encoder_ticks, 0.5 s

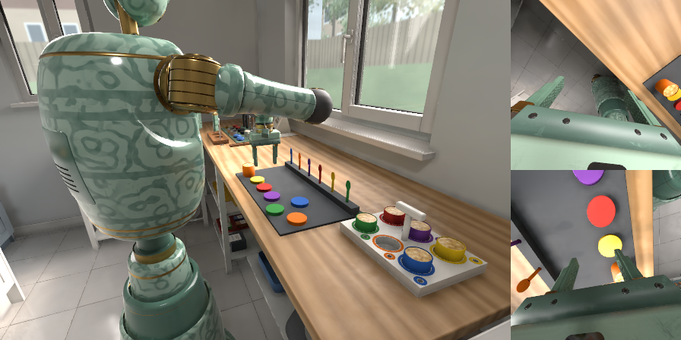R joints 82 26 -90 98 109 -103 50, 450 -86 91, 0 0 -100, -82 57 0, 66. L joints 77 52 -66 104 126 -126 93, 470 279 187, 0 0 -100, 0 -100 0, 110. Torso joints 370. Base. Camera -270 -686 419, 69 63 -36, 66 -75 -4
2976,2341,1018,3166,3288,872,2616,66,2926,2641,1292,3229,3479,611,3109,110,370,0,0,2048

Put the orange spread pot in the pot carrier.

2969,2152,1004,3001,3276,890,2672,66,2926,2641,1291,3229,3480,611,3109,110,370,0,0,2048
